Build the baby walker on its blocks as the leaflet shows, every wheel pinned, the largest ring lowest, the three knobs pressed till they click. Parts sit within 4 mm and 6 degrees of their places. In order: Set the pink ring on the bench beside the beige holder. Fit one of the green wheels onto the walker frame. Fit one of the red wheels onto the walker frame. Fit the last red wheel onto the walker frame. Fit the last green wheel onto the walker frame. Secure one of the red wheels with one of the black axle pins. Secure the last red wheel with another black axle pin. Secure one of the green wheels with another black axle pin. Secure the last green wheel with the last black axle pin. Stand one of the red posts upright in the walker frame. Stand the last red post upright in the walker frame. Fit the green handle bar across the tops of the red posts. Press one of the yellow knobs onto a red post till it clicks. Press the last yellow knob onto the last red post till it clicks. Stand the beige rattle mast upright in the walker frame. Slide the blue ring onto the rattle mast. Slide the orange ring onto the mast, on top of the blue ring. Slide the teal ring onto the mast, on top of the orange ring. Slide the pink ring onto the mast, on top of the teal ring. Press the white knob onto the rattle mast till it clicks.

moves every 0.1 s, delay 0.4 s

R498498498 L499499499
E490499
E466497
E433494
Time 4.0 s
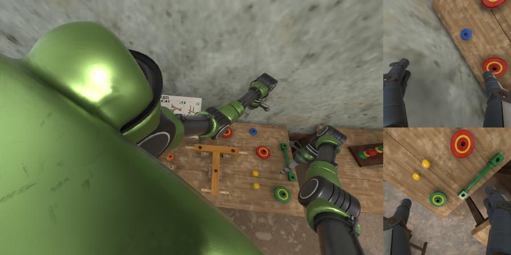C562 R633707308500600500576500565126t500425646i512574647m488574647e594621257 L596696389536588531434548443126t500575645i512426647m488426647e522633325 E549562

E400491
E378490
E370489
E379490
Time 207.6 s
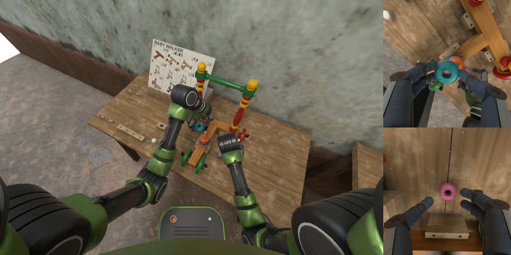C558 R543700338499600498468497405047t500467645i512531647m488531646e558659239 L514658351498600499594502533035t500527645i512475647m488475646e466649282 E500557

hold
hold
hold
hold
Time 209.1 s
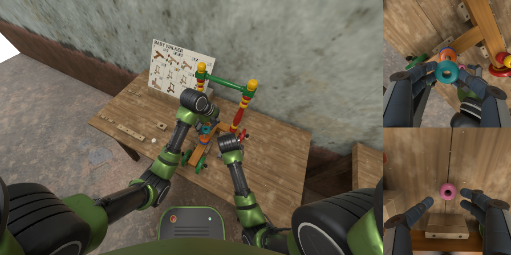C558 R543701338499600497468497405047t500467645i512531647m488531646e558659239 L519660349498600499593502536035t500527645i512475647m488475646e467650280 E500557

L499520500
L500524499
L500525499
L500523499
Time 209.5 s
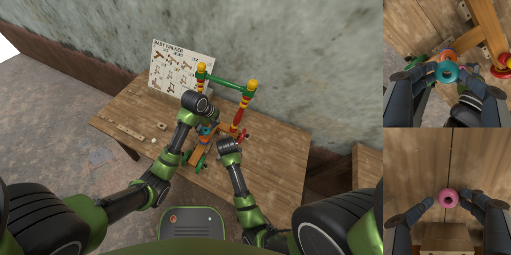C558 R543708337499600497468497405047t500467645i512531647m488531646e559658238 L519663349497600499593503536035t500527645i512475647m488475646e466650279 E500557

L499519499
L499514499
L500508499
L500503499
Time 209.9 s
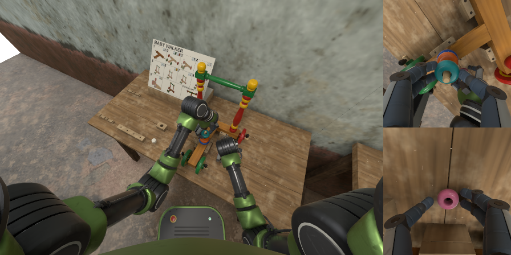C558 R543708337499600498468497405047t500467645i512531647m488531646e559658238 L519672349497600499593503536035t500527645i512475647m488475646e464652276 E500557

hold
hold
hold
hold
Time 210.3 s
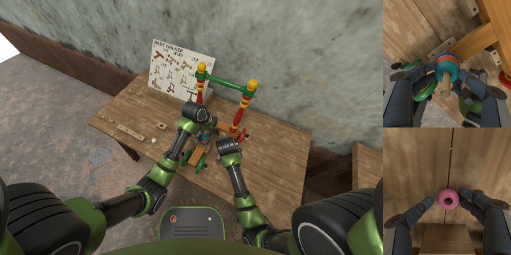C558 R544708337499600498468497405047t500467645i512531647m488531646e559658238 L519677349497600499593503536035t500527645i512475647m488475646e464653274 E500557

R499499499
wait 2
R499500499t500505500i500495500m500495500 Lt500494499i500506499m500506499
R499502499 Lt500499500i500501500m500501500
Ri500495500m500495500 L499498499t500501500i500499500m500499500
Rt500505500i500495500m500495500 L499497499t500503500i500497500m500497500
Ri500495500m500495500 L499492500t500503500i500496500m500496500
Rt500505500i500495500m500495500 L498487501t500506500i500493500m500494500
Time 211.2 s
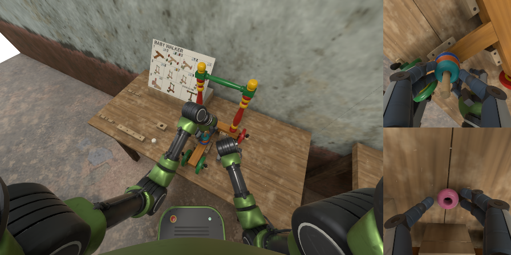C558 R543708337499600498468497405043t500469645i512529647m488529646e559658238 L519677349497600499593503536036t500528645i512475647m488475646e464653274 E500557

Rt500499500i500495500m500495500 L494484505t500503500m500495500
R499499499t500503499i500498499m500498499 L488485510t500502500
R499490499t500509498i500495498m500496498 L476489518501501501500m500498500
R499478499500499500500t500514496i500492497m500493497 L465494524
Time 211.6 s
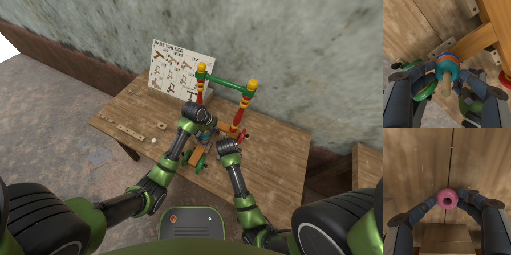C558 R543708338499600498468498405034t500472645i512524647m488523647e559658238 L519675350497600499593503536043t500531645i512472647m488471647e464652275 E500557

R497461501501497500500i500491497m500492497 L456500524
R494449501501496500500t500512496i500490497m500490497 L450506521500501500500
R490439503501495500500t500512497 L445512513
R487436504501495501500m500490498 L440517507500501501500
